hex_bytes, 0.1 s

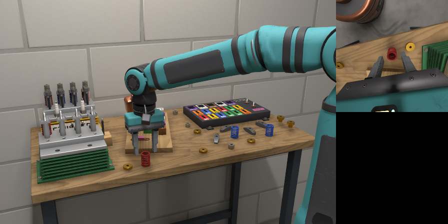R -72 477 944, 0 100 0, -93 0 -36, 48. Base. Camera 531, 0 35 94, 100 0 0

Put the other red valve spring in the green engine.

8017FF81080080080090C800800800
